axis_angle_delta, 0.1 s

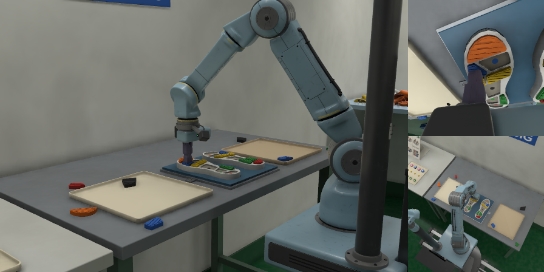R 500 140 48, 0 0 -100, -9 -100 0, 0. Base. Camera -365 1087 382, 63 -75 -20, -76 -65 0

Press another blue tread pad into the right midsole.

position: 0.0 0.2 0.0; rotation: -0.10 0.26 0.96 0.3
